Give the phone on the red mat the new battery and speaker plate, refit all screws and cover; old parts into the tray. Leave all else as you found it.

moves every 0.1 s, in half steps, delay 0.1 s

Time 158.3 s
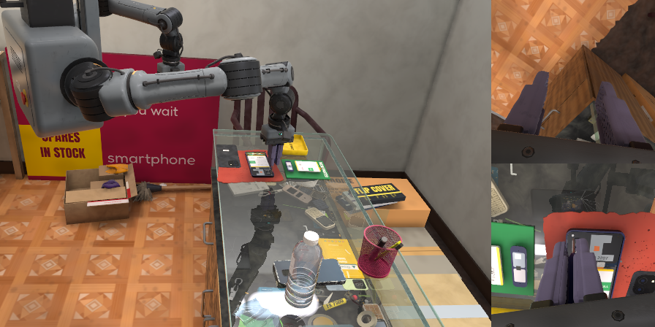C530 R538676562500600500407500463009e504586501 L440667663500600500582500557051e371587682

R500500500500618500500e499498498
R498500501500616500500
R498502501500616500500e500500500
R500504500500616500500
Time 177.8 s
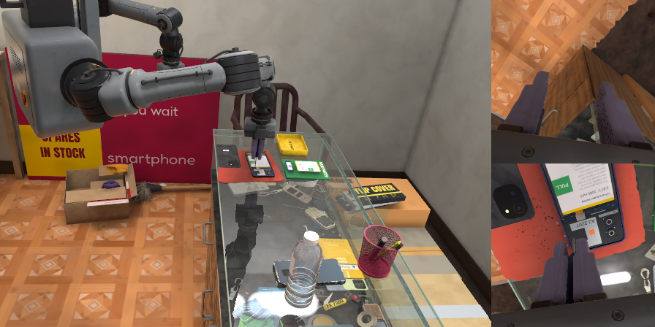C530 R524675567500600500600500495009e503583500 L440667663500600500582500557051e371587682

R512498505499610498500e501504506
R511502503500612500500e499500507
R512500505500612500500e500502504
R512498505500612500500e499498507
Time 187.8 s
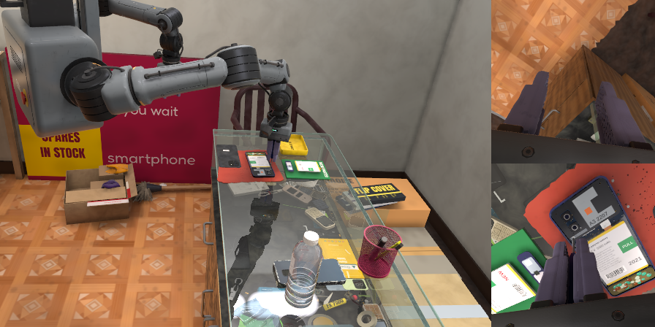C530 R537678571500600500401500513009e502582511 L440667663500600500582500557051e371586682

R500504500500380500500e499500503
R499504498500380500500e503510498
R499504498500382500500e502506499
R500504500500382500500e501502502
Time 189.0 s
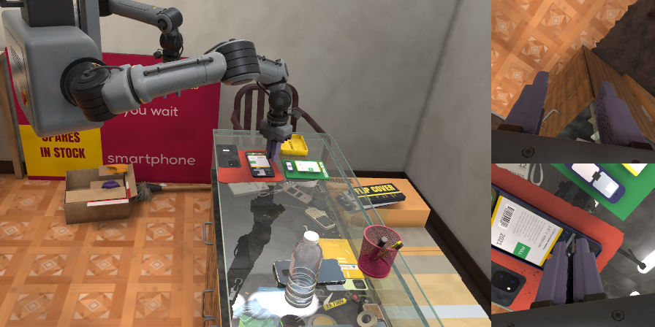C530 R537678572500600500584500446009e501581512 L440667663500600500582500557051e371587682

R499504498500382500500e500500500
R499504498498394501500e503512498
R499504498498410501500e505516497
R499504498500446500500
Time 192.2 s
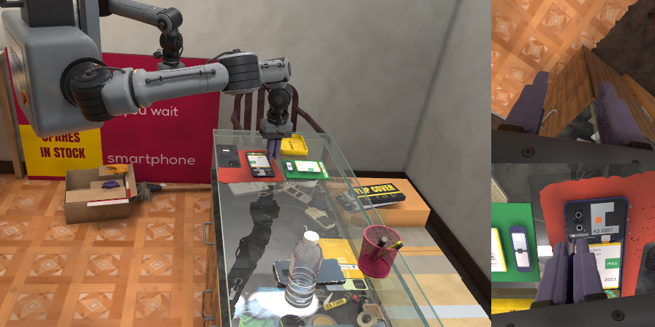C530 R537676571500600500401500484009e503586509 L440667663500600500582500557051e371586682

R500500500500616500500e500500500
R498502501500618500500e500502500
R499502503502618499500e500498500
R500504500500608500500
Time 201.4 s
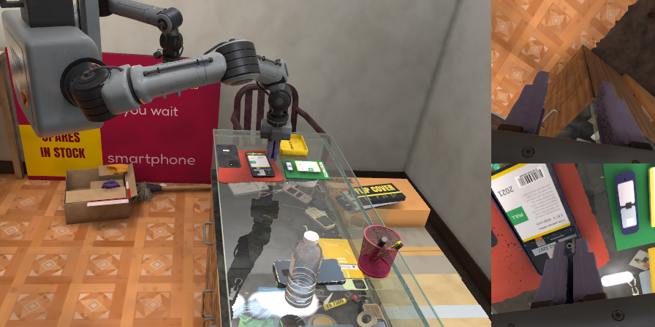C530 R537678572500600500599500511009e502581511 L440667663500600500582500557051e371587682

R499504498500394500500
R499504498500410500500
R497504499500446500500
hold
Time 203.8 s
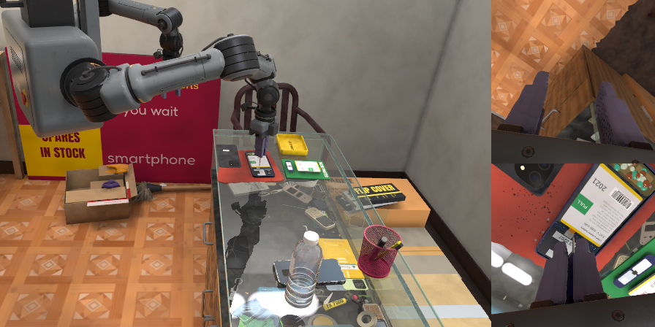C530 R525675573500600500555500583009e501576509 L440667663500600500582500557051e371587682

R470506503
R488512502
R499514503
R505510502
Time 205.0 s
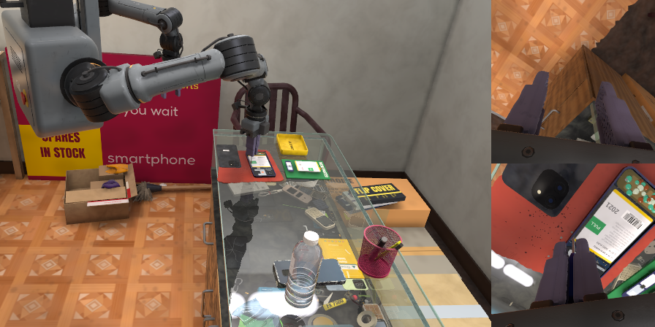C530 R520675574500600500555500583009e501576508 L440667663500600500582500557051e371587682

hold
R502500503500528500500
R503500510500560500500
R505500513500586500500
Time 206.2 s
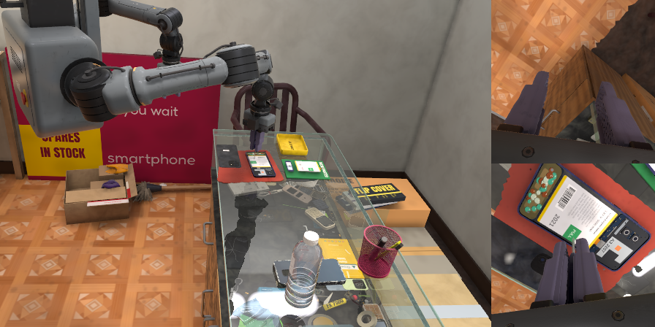C530 R524675582500600500576500435009e502583515 L440667663500600500582500557051e371587682

R510500517500612500500e496504518
R510498517500612500500e496504521
R508500518500612500500e496506518
R507500517500612500500e494498522
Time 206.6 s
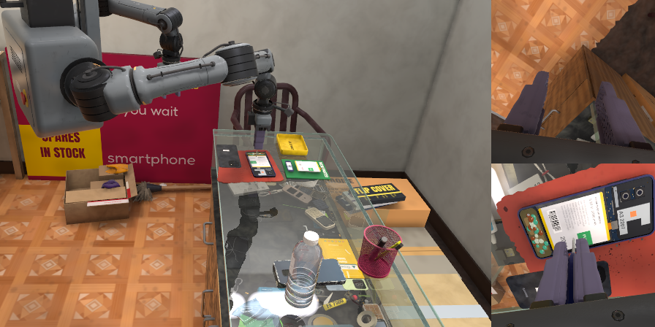C530 R525675585500600500512500401009e501584519 L440667663500600500582500557051e371587682

R509500516500612500500e496506521
R510500517499612498500e494504522
R509500516500612500500e496506521
R508498518500610500500e495506519
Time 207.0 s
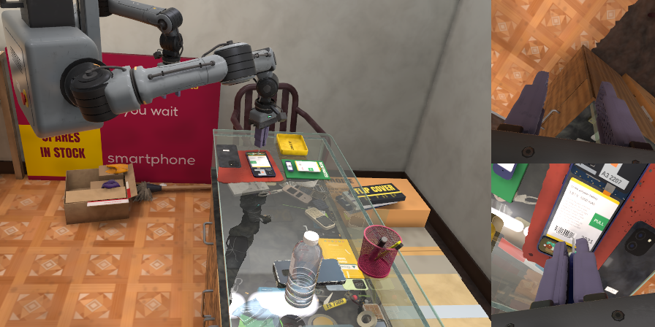C530 R527675589500600500425500434009e500584524 L440667663500600500582500557051e371587682

R507502517500610500500e493502520
R508500518500612500500e493506520
R509500516500612500500e493504520
R509500516500612500500e492504523
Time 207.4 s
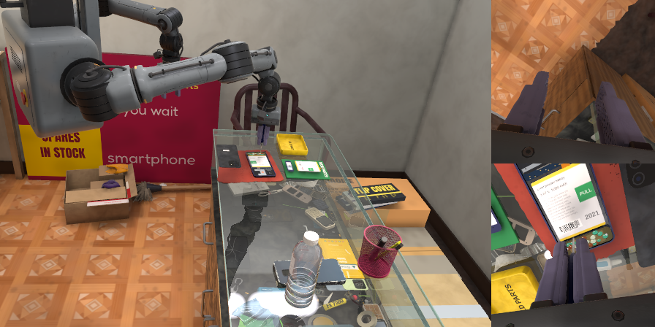C530 R529675593500600500401500514009e498586529 L440667663500600500582500557051e371587682

R508500518499610498500e490504524
R507502517500606500500
R505504513500596500500e496516514
R504508507500560500500e497510511
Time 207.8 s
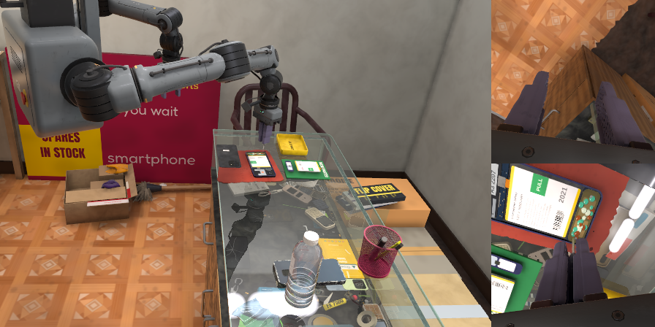C530 R531675597500600500444500583009e497588534 L440667663500600500582500557051e371587682

R503512505500524500500e497502506
R502512503e498500504
R500508500e500502500
R500506500e502506496
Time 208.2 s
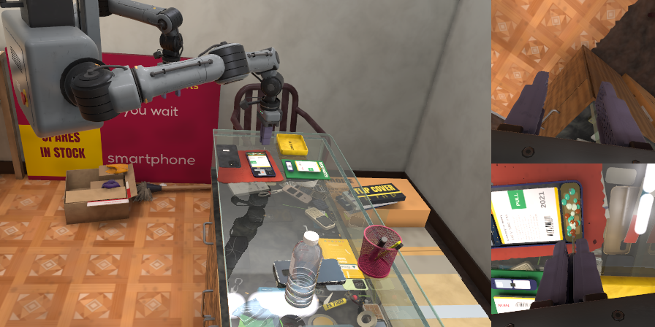C530 R532677598500600500470500595009e496589536 L440667663500600500582500557051e371587682

R500506500
hold
hold
hold
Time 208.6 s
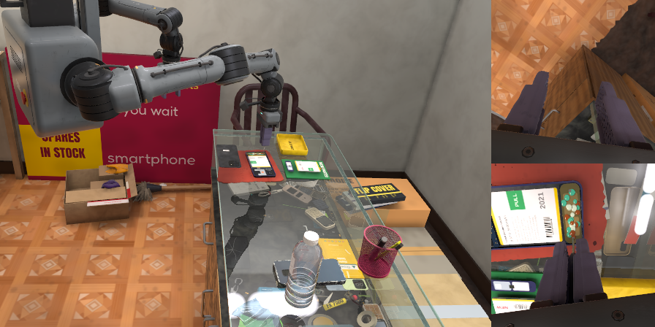C530 R532678598499600500470500595009e496590536 L440667663500600500582500557051e371586682

R500498500
R500494500
R502494499
hold
R502502499
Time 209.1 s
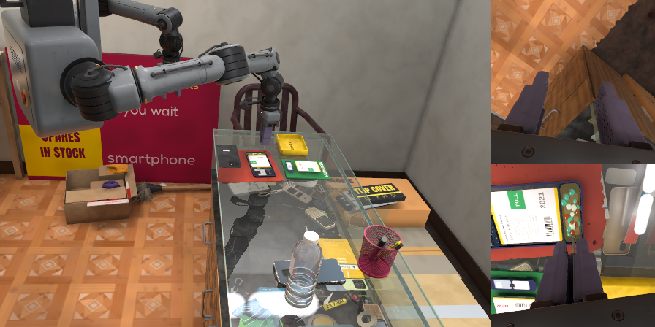C530 R532677598499600500470500595009e496589536 L440667663500600500582500557051e371587682

R500504500
R500506500
R500506500
hold
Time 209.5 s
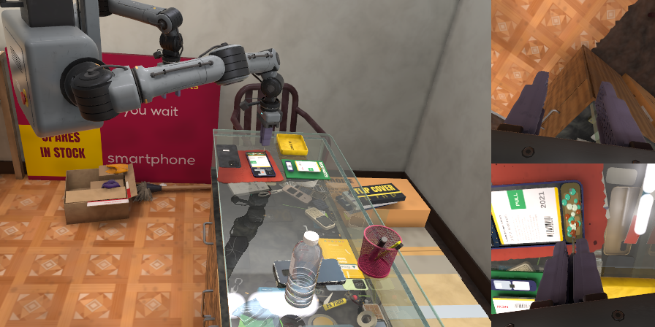C530 R532678598499600500470500595009e496590536 L440667663500600500582500557051e371586682

hold
R500504500
hold
hold
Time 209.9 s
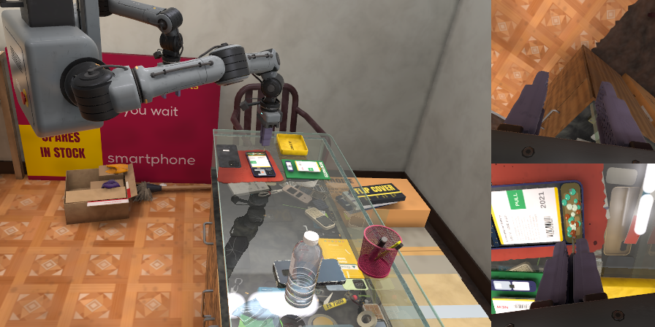C530 R532678598499600500470500595009e496590536 L440667663500600500582500557051e371586682

R500504500502482499500
R500504500502460499500
R500504500500438500500
R500504500499418498500e492478507
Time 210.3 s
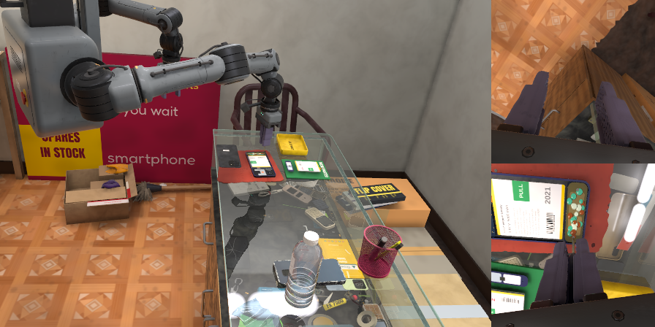C530 R532678598500600500451499587009e496589535 L440667663500600500582500557051e371586682

R500504500499400498500
R501504497500388500500
R499504498498384501500
R499504498498386501500e494490506
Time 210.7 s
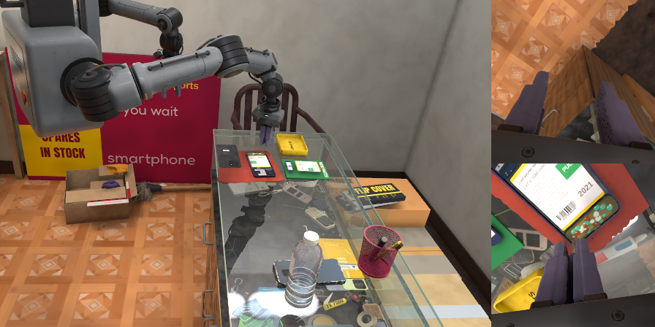C530 R532678598500600500408500538009e495584537 L440667663500600500582500557051e371587682

R499504498500388500500e498496501
R499504498500388500500e502504499
R499504498500388500500e502504499
R500504500500388500500e501504502
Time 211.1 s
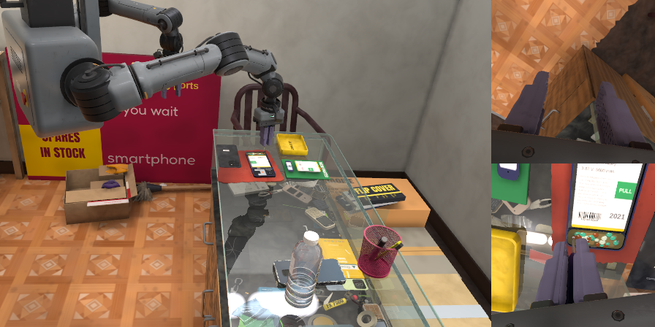C530 R532678598500600500416500445009e494583537 L440667663500600500582500557051e371587682

R500504500500386500500e500506504
R498504501499384498500e499502503
R497504499499382498500e500500500
R497504499500382500500e500498500
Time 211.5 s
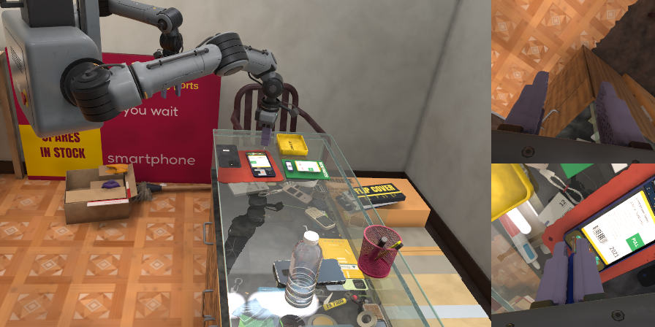C530 R533678598500600500488500401009e494583537 L440667663500600500582500557051e371587682

R499504498498382501500e501506502
R497504499498382501500e501508502
R497504499500382500500e501502502
R497504499500382500500e500498500
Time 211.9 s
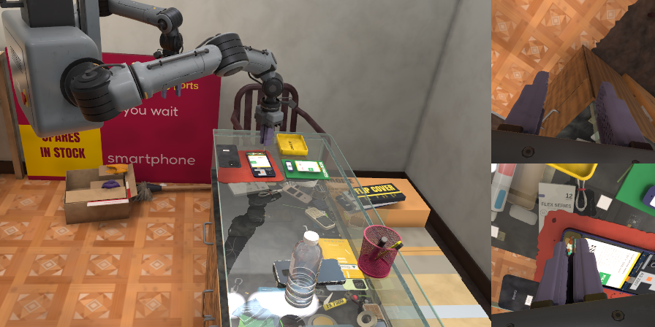C530 R533678598500600500562500421009e494583537 L440667663500600500582500557051e371587682

R497504499498382501500e500502500
R497504499498382501500e499504503
R497504499498388501500e500502500
R497504499500398500500e503508498
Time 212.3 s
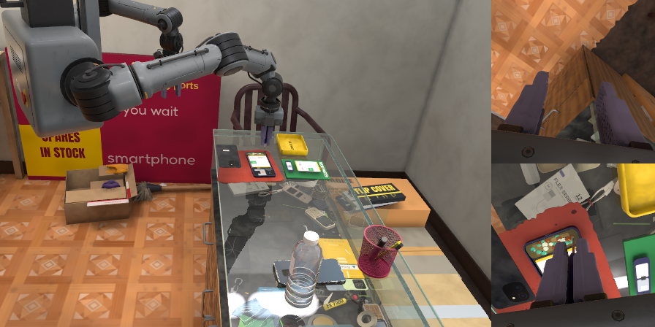C530 R532678598500600500600500500009e494583537 L440667663500600500582500557051e371587682

R497504499500426500500e505512497
R499504498500466500500
hold
hold
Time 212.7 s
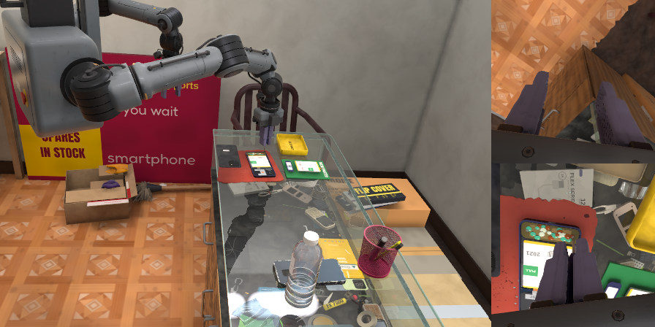C530 R532678598501600500586499551009e494584537 L440667663500600500582500557051e371587682

hold
hold
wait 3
R499498498
R499492498498508501500
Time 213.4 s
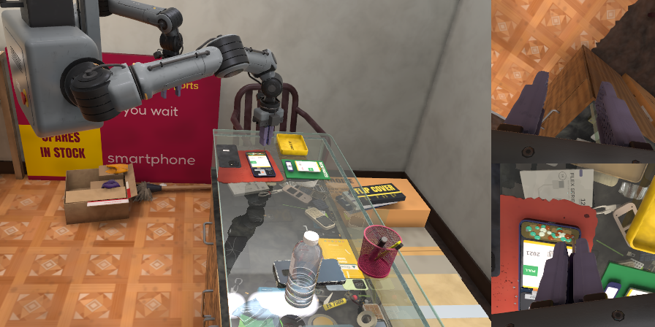C530 R532678598500600500586499551009e494584537 L440667663500600500582500557051e371587682

R500492500500550500500
R501496502500594500500
R500500500500614500500
R500500500500616500500
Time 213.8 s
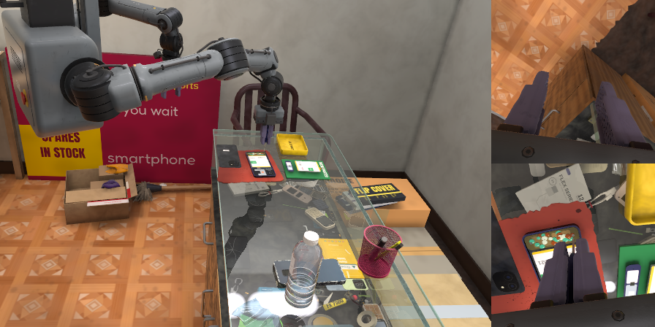C530 R532677598500600500600500505009e495586537 L440667663500600500582500557051e371587682

R502500499500616500500e503514498
R500500500500616500500e500502500
R500500500500616500500e500502500
R500500500500618500500e500502500
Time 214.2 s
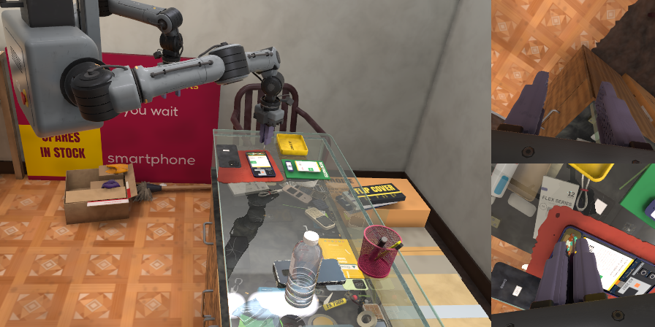C530 R532677598500600500566500425009e496589536 L440667663500600500582500557051e371587682

R502500499500616500500e500498500
R500498500500616500500e500498500
R500500500500618500500e501500497
R499502498499616498500e501500497
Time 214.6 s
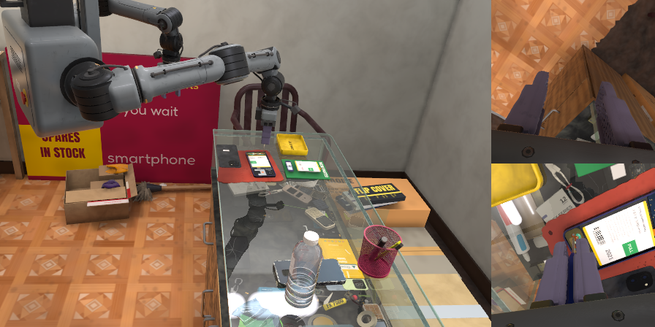C530 R532676598500600500482500402009e496589536 L440667663500600500582500557051e371586682

R499500498499616498500e500500500
R500498500500618500500e500502500
R500500500501618502500e500502500
R499500498500616500500e501498497
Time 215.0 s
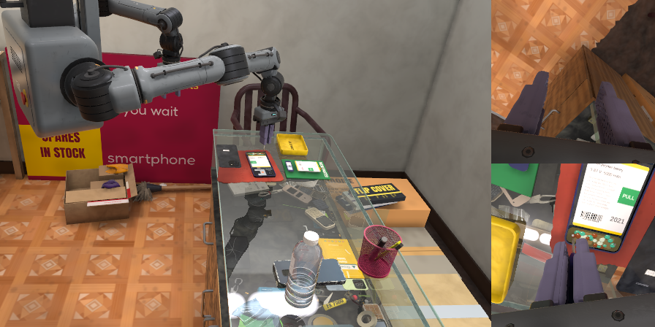C530 R532677598500600500418500443009e496590536 L440667663500600500582500557051e371587682

R500500500500616500500e501498497
R498500501500618500500e501500497
R498502501500618500500e501502497
R500502500500618500500e500500500
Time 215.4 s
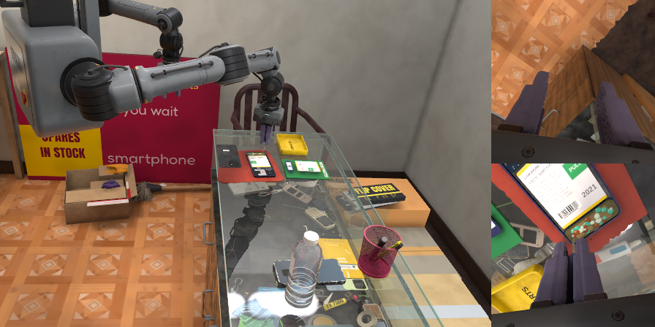C530 R532677598500600500408500539009e496590536 L440667663500600500582500557051e371586682

R500502500500618500500
R498502501500608500500e503516498
R500504500500566500500
R500504500e498494501
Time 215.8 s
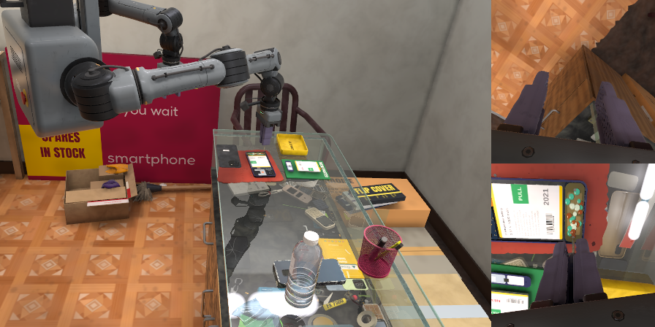C530 R532677598500600500466500594009e497592536 L440667663500600500582500557051e371586682

R500504500500504500500
R500504500500496500500
R500504500500478500500
R500504500500456500500
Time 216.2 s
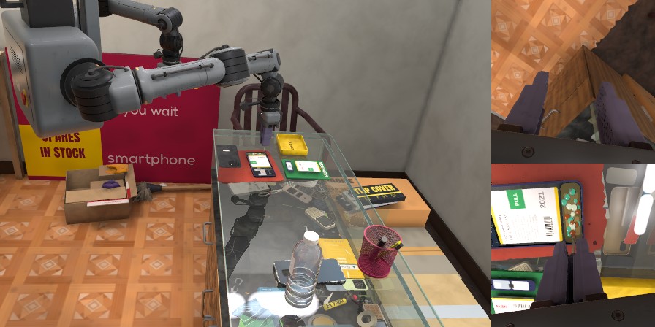C530 R532678598500600500467500594009e496591536 L440667663500600500582500557051e371587682

R499504498500432500500e497482499
R501504497500412500500
R501504497500398500500
R499504498500388500500
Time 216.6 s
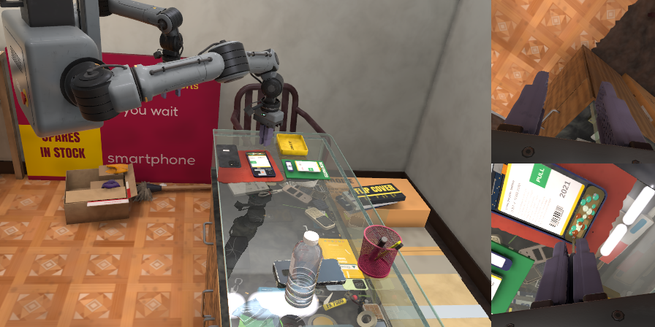C530 R532678598499600500422500562009e496588536 L440667663500600500582500557051e371586682

R500504500499382498500
R500504500499380498500
R499504498500384500500e494486506
R499504498498386501500e498500504
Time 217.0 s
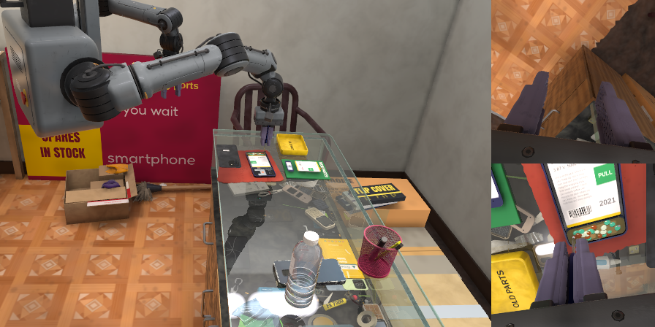C530 R532678598500600500402500479009e494583537 L440667663500600500582500557051e371586682

R499504498498388501500e499504503
R498504501500388500500e501504502
R498504501500386500500e500502500
R498504501500384500500e502506499
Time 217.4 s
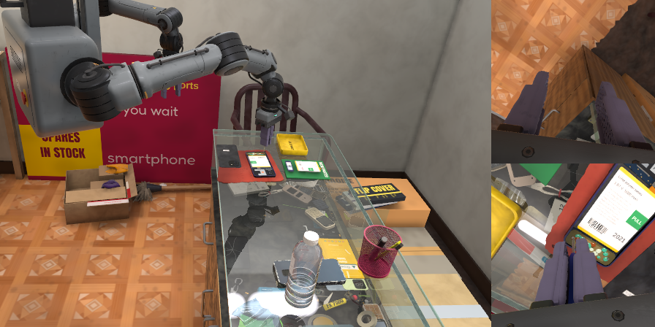C530 R533678598500600500452500412009e494583537 L440667663500600500582500557051e371586682

R497504499500380500500e502504499
R497504499500380500500e499498503
R497504499498382501500e500502500
R497504499498382501500e501506502
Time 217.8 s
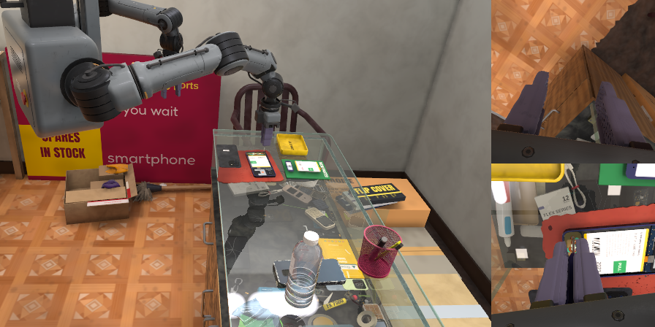C530 R533678598500600500539500408009e494583537 L440667663500600500582500557051e371587682

R497504499500382500500e502504499
R497504499500382500500e500500500
R497504499498382501500e498500504
R497504499498382501500e498498504
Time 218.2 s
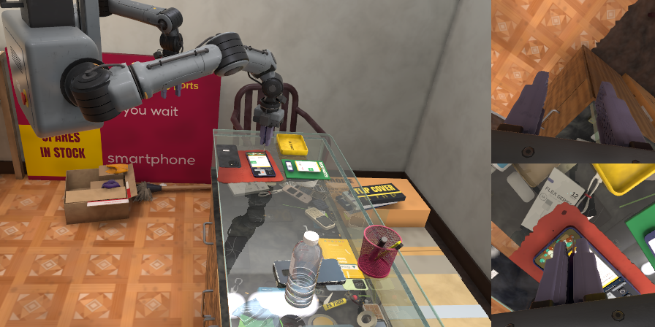C530 R532678598500600500596500473009e494583537 L440667663500600500582500557051e371587682

R498502501500392500500e502502499
R498502501500406500500e505512497
R499502503500440500500
hold
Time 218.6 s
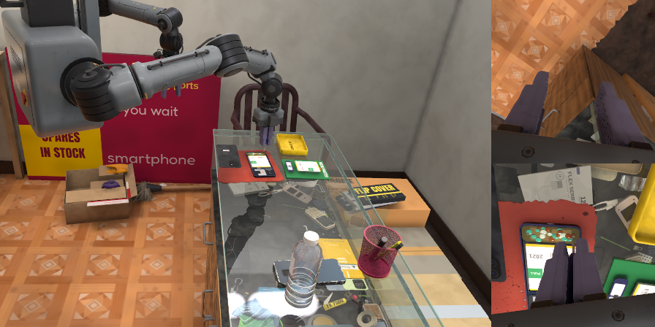C530 R532678598500600500588500547009e494584537 L440667663500600500582500557051e371586682

R499502503500496500500
hold
hold
hold
hold
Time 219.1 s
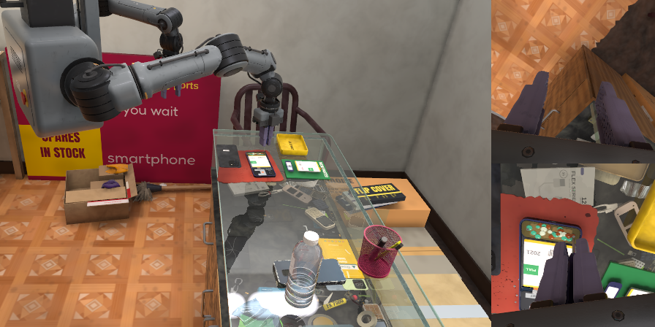C530 R532678598500600499586500552009e494584538 L440667663500600500582500557051e371587682

hold
hold
R500494500
R501490502503510501500
R501490502503550501500
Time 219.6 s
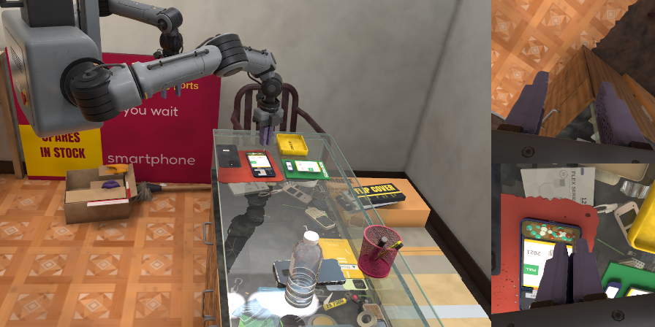C530 R532678598500600499586500552009e494584538 L440667663500600500582500557051e371587682

R501496502500594500500
R500500500500614500500
R500502500500616500500
R502500499500616500500e504520502
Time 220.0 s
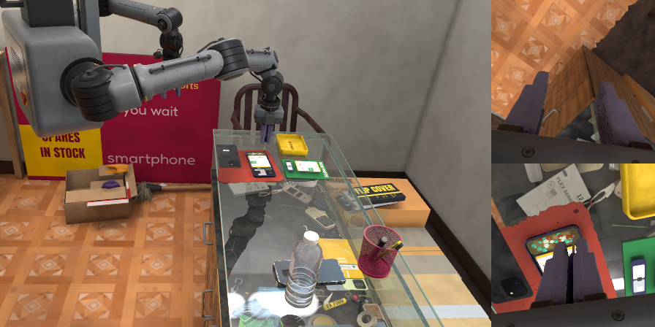C530 R532676599500600500600500494009e495587536 L440667663500600500582500557051e371587682

R502500499500616500500e501508502
R502500499500618500500e500500500
R500500500500618500500e500500500
R500500500499616498500e500500500
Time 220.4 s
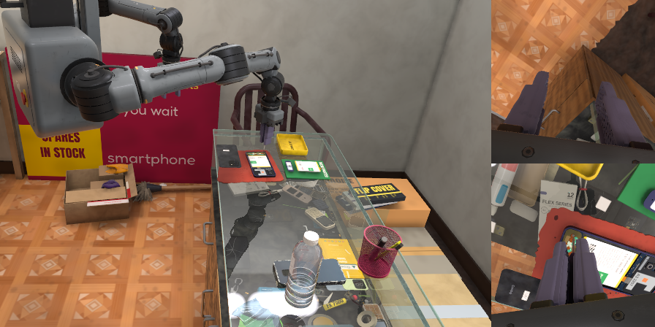C530 R532677598500600500557500418009e496590536 L440667663500600500582500557051e371587682

R499500498500616500500e500498500
R499500498500618500500e500500500
R501500497500618500500e500500500
R500500500500616500500e500500500
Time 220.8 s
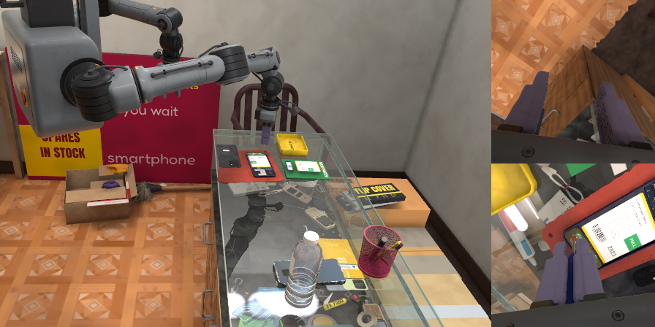C530 R532677598500600500483500402009e496590536 L440667663500600500582500557051e371587682

R500498500500616500500e500502500
R500500500500616500500e500500500
R497500499500616500500e500500500
R498500501500616500500e499496498
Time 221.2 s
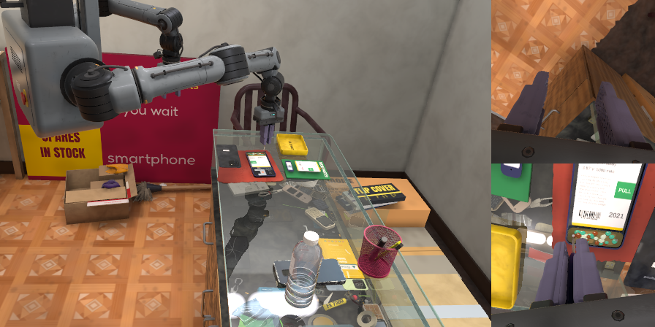C530 R532677598500600500412500453009e496590536 L440667663500600500582500557051e371587682

R500500500500618500500e500502500
R500500500500618500500e500500500
R500502500500616500500e501500497
R498502501500616500500e502508499
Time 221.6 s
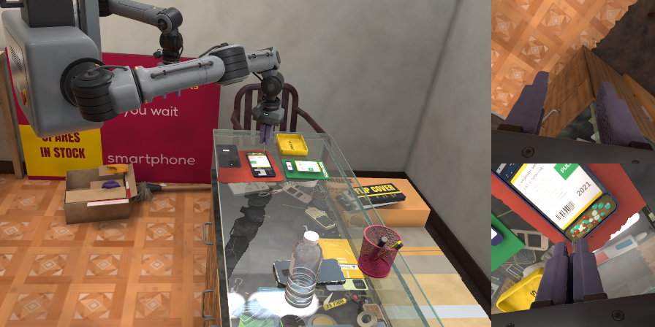C530 R532677598500600500413500550009e496590536 L440667663500600500582500557051e371587682

R500504500500608500500
R500504500500566500500e502508499
R500504500500524500500
R499504503
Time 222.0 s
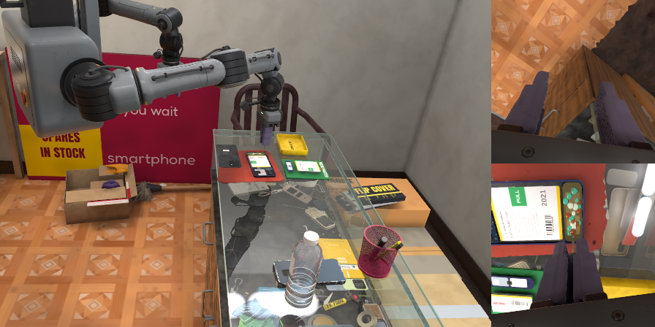C530 R532677598500600500468500595009e496592536 L440667663500600500582500557051e371587682

R500506500e499492498
hold
hold
hold
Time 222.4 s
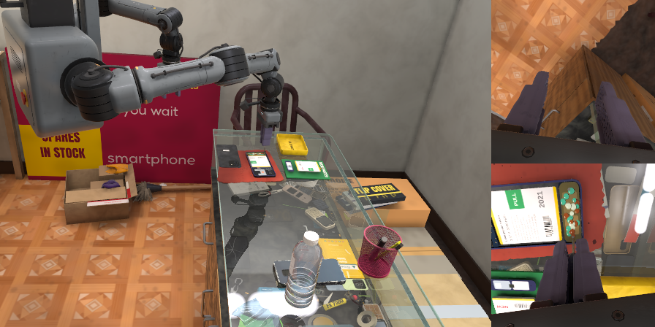C530 R532678598500600500471500596009e496590536 L440667663500600500582500557051e371587682

hold
R499504498500476500500
R499504498500452500500
R499504498500432500500
